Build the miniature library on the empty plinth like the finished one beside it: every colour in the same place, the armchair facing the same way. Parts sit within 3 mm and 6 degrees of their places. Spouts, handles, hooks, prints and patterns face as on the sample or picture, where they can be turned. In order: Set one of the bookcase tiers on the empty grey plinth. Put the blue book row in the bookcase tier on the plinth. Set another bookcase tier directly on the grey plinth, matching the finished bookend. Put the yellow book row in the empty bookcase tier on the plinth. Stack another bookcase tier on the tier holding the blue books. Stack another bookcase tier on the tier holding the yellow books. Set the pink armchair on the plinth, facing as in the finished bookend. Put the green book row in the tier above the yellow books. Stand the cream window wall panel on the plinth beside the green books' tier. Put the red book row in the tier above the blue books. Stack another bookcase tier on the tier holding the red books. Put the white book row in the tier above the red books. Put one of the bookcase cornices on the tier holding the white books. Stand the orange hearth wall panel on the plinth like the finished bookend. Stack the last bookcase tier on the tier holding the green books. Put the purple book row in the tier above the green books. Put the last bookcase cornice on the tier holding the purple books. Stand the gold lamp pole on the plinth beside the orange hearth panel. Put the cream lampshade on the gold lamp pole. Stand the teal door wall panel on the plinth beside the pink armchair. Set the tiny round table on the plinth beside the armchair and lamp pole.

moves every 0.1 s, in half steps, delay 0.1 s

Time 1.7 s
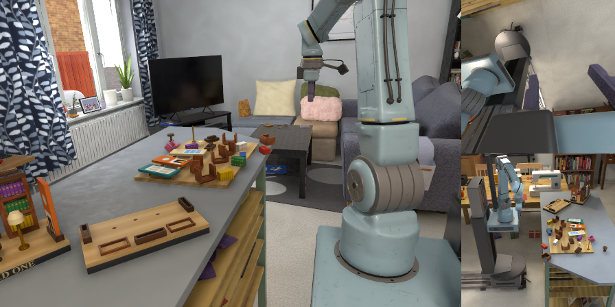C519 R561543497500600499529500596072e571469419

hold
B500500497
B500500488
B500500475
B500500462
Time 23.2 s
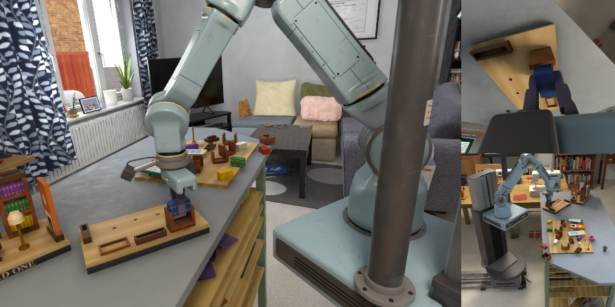C519 R468585406500600499550499414022e519470413

R500526500
R500516500
R498508499
R500504500
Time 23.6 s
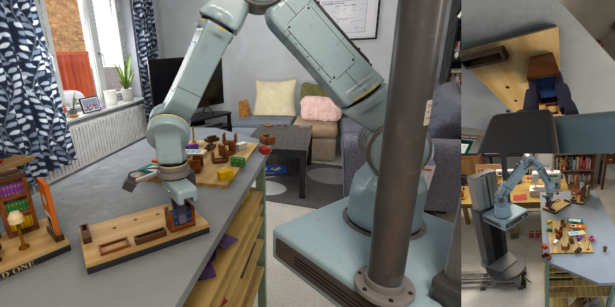C519 R468590406500600499550499414022e515473413

hold
hold
R500502500498500499510
R500502500498500499508
hold
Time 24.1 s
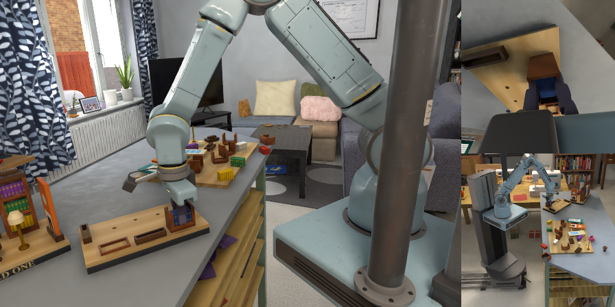C519 R468590406500600499550499414024e515473413

hold
hold
hold
R499498502
R499496504
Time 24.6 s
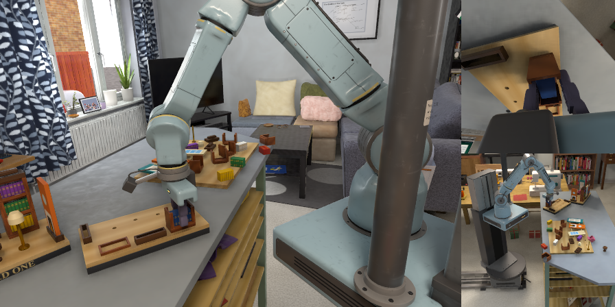C519 R468590406500600498550498414030e515473414

R499482504
R499466504
R500454506500496500500
R501452515500492500540
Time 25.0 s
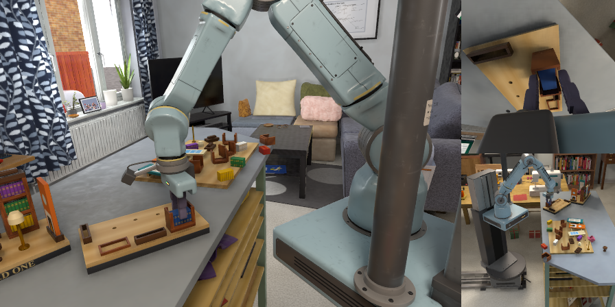C519 R467585407500600498550498414030e517471414

R502460539502484501500
R505470563502476501500e526488542
R508480580500470500500
R509486591500466500500
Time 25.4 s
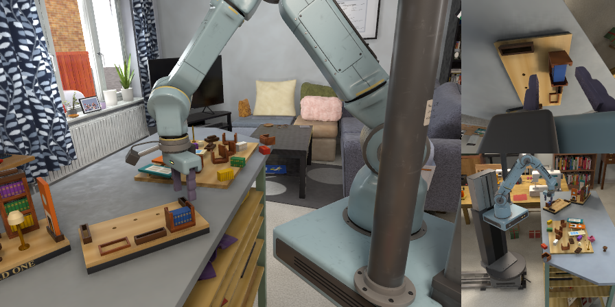C519 R468577416500600499562499422061e524467419

R509490597500464500500
R509492597500464500500
R511494598500464500500
R513496599500464500500
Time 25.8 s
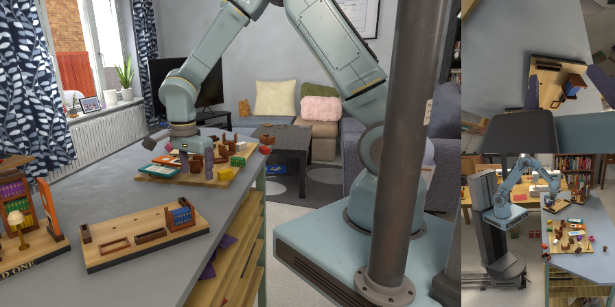C519 R470574437500600498581499442070e529467431

R513496599502464501500
R511496598502464501500
R512498600500464500500
R511500602500464500500e522522562
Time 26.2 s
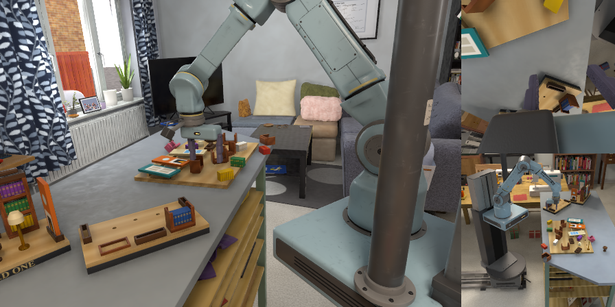C519 R474574462500600498595499469070e534470446

R512500600502464501500
R512502600502464501500
R512504600500464500500
R512506600500466500500
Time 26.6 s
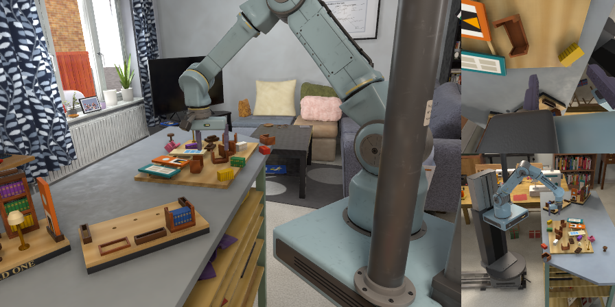C519 R476574484501600499600499496070e538476459

R514510601502466501500
R512514594502466501500
R511522579502470501500
R507530557500478500500
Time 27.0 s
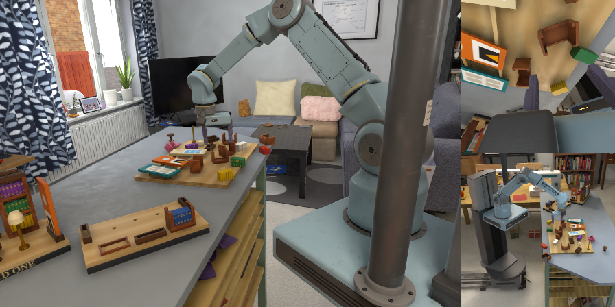C519 R479577504500600499598500521070e540485470

R504530528500488500500
R501528511
R499516502
hold
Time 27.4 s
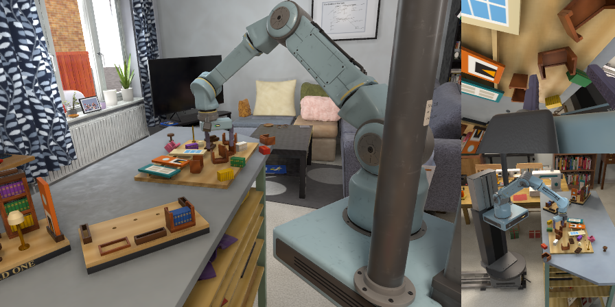C519 R479582508500600499597500526070e539489473

hold
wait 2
R502508501
R503516499
R503524499e500514513
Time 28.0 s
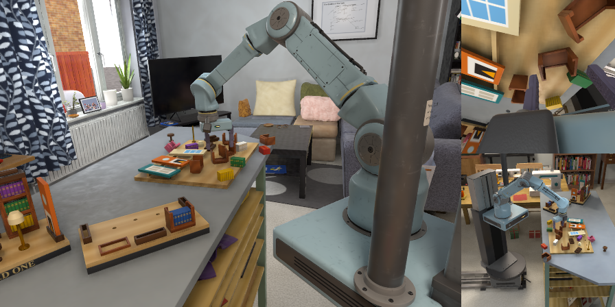C519 R480583508500600499597500526070e539489473

R501528498
R500522500
R500516500500500500484
R504508501
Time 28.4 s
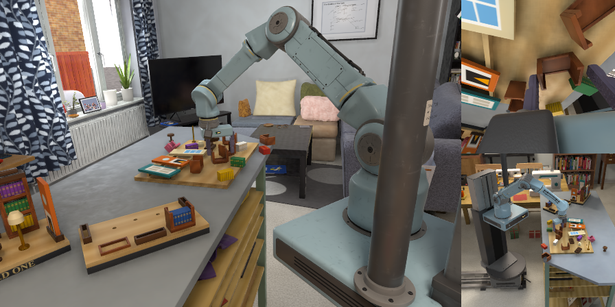C519 R480588508500600499597500526070e539492475

R505502504
hold
hold
R500500500
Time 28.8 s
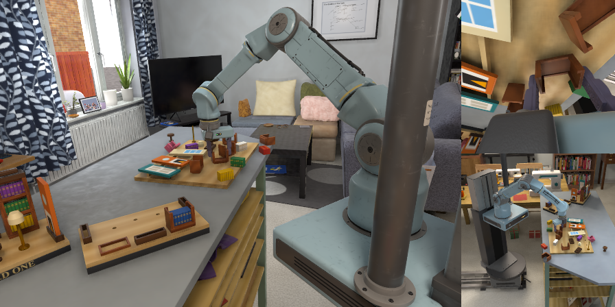C519 R480589508500600499597500526057e539492476

R500500500500500500496
hold
hold
R501480498
R499460496
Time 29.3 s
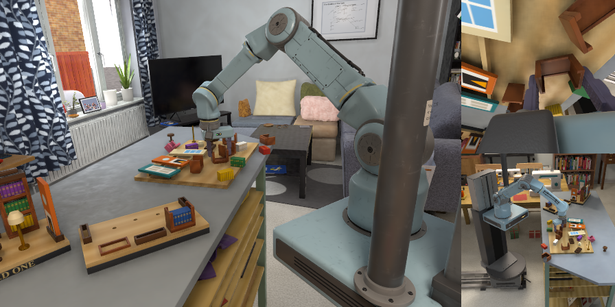C519 R480589508501600499597500526057e539491475

R495442484500498500500
R487432469500496500500
R478436443500496500500
R469446419500494500500
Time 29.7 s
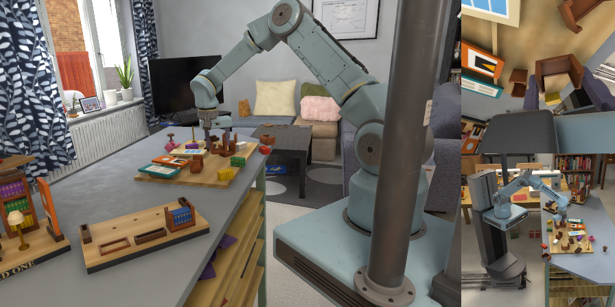C519 R479576503500600499596500527057e540483468

R465460407498494499500
R464470402498494499500
R463478400500494500500e483478461
R461482399500494500500
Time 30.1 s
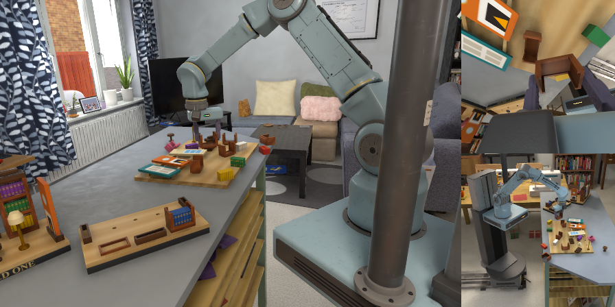C519 R472568486500600499595500531057e538477460

R463486400500494500500
R463490400500494500500
R461492397500494500500
R461494397498494499500
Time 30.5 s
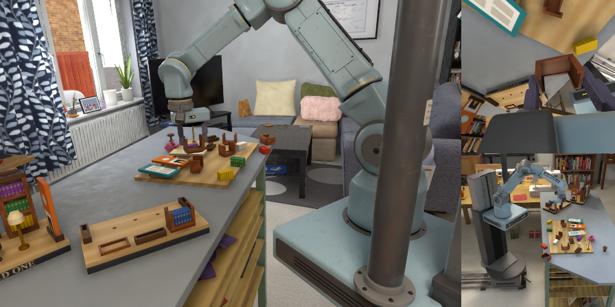C519 R464565464501600500594500535057e533474451

R461494397498494499500
R461496397500494500500
R461498397500494500500
R461500397500492500500e463510465
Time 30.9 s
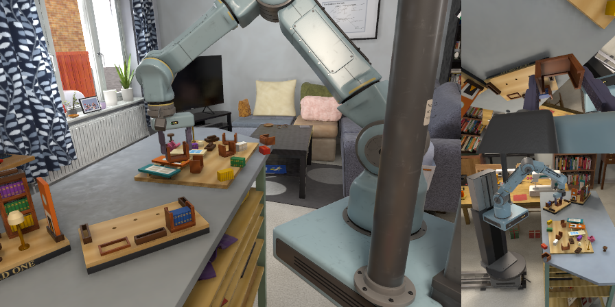C519 R455564441501600499592500539057e526473442

R461504399499492502500
R463506400499494502500
R461508397500494500500
R463510398500494500500
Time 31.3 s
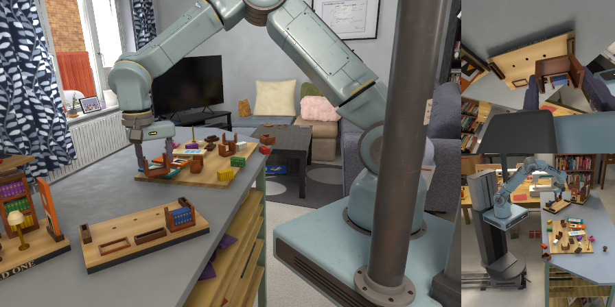C519 R446565419500600499590500544057e517476433

R463516400500494500500
R463520400500494500500
R463530404500494500500
R467540412499494502500e452544460
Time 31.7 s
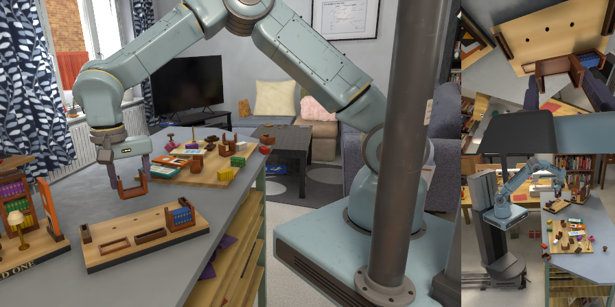C519 R437569394501600500588499548057e504484418

R476552438e460544473
R485558462
R493550483
R497538495
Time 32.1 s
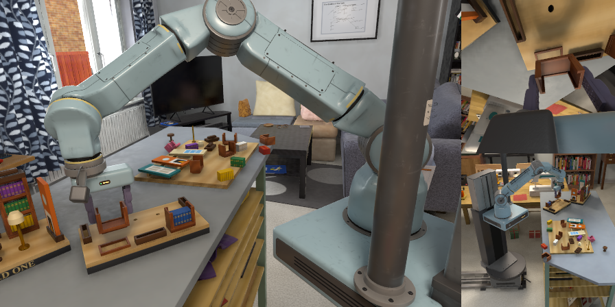C519 R433578383500600500587500550057e498491414

R500520500
hold
R502500501
hold
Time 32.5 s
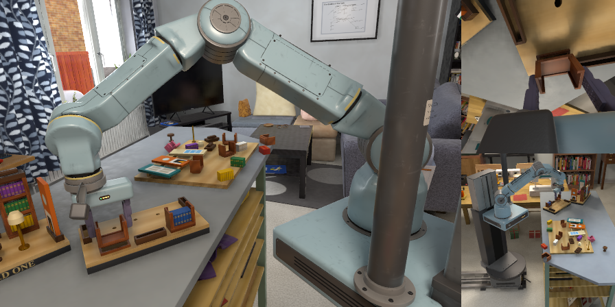C519 R432584382500600499587500550057e496493414

hold
R500502500
R500504500499498497500
R500508500
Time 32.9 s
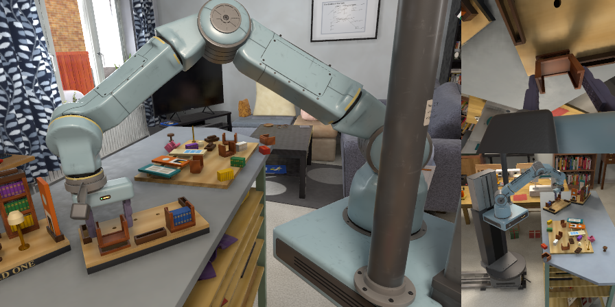C519 R432584382500600499586500550057e496493414

R498512499
R500512500
R500512500
hold
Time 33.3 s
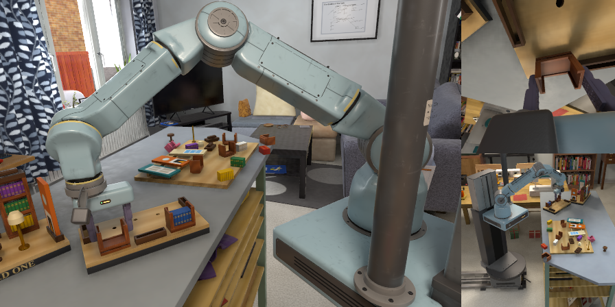C519 R432587382501600499586500551057e495495414

hold
R501502498500500500511
hold
hold
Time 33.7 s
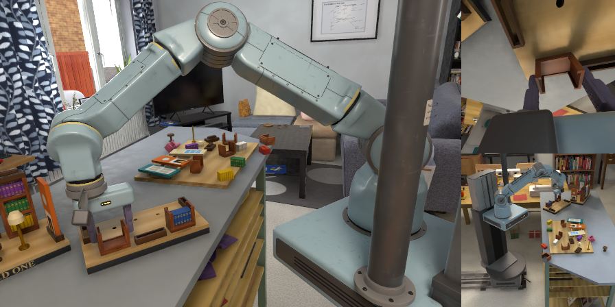C519 R432587382501600499586499551064e495495414

hold
hold
hold
R496498499
R494494498
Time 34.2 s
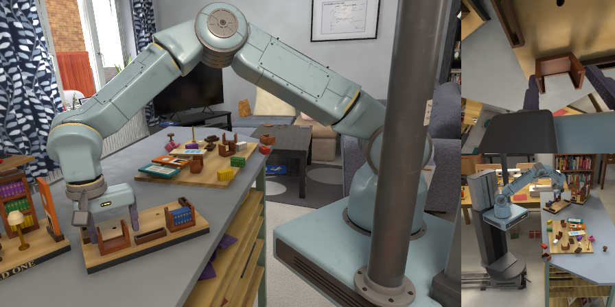C519 R432587382501600499586500551068e495495414

R496482499
R500466500
R506456506499496502500
R514454517499490502467
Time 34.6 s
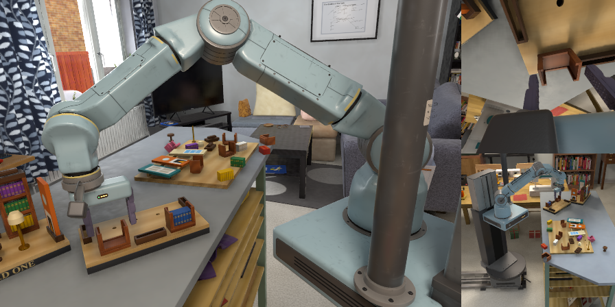C519 R432582382501600499586500551068e496494413

R524464537502480501500
R535476555502470501500
R544486566500466500500
R550490573500464500500e541470561
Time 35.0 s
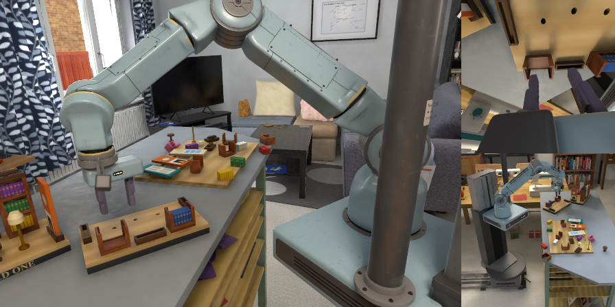C519 R438575391500600499576500565037e502486419

R550496573500462500500
R552498575500462500500
R552498573500462500500
R552500573500462500500
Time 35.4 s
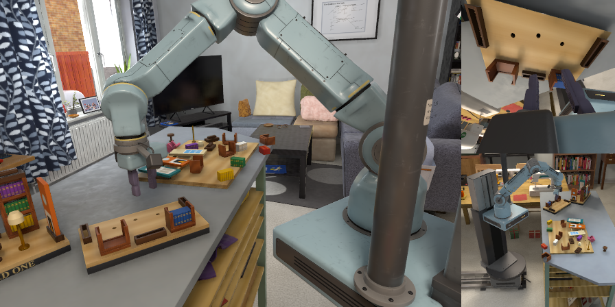C519 R451574409500600499551501586035e514479434

R553502576500462500500
R553504576502464501500
R553504576502462501500e551488550
R554504574500462500500e553492552
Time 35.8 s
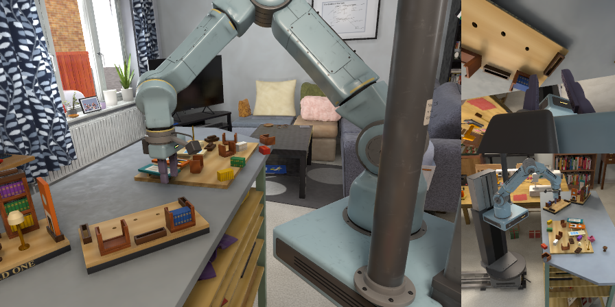C519 R461574423500600500528500596035e522476442

R553504576500464500500e552492548
R555504576500464500500
R555506576500462500500
R555508578500462500500
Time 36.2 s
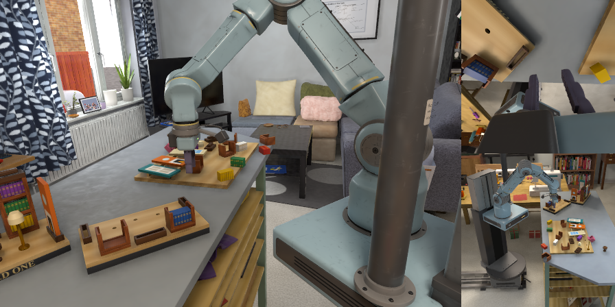C519 R475575442500600499496501600035e537474455

R553510576500464500500
R555512576500462500500
R555514576502462501500
R553516571502464501500e550512541
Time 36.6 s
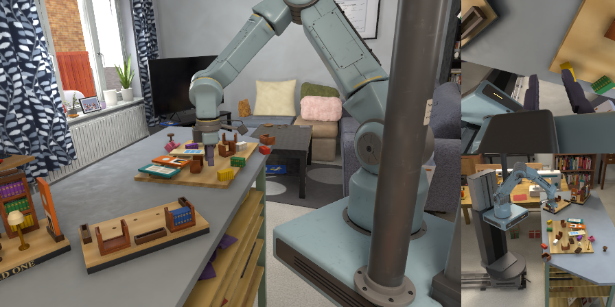C519 R487578458500600499468501595035e549474463

R543522562500470500500
R536530551500476500500
R521534528500484500500
R508528509
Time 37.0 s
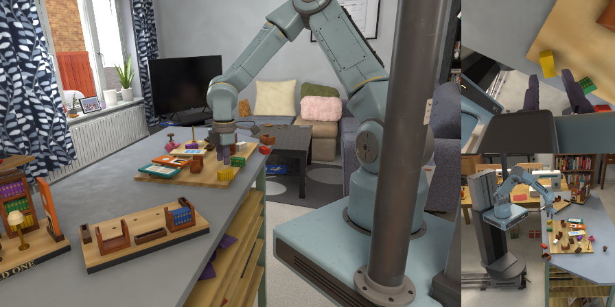C519 R494584469500600499451501587035e555478471

R501516503
hold
hold
hold
hold
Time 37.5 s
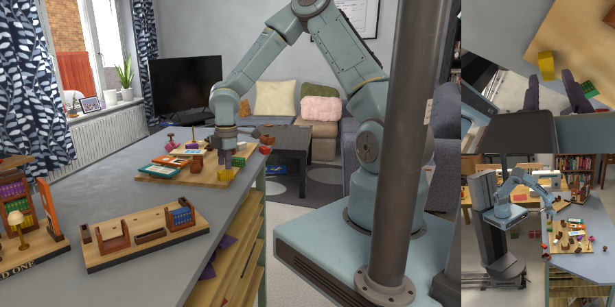C519 R495586469500600499451501587035e554479471

R499510502503500499500
R499522504503500497500
R497532501
R500534500
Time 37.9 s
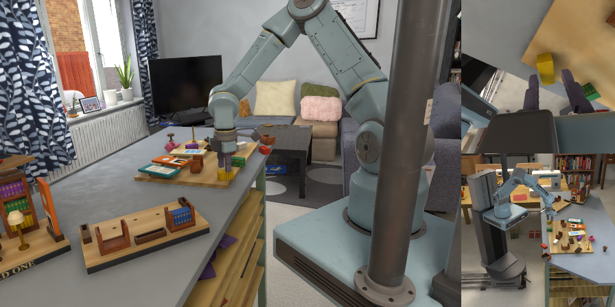C519 R494589469501600500451500587035e552480472

R502528501
R500520500500500500485
R499510502
R497504503
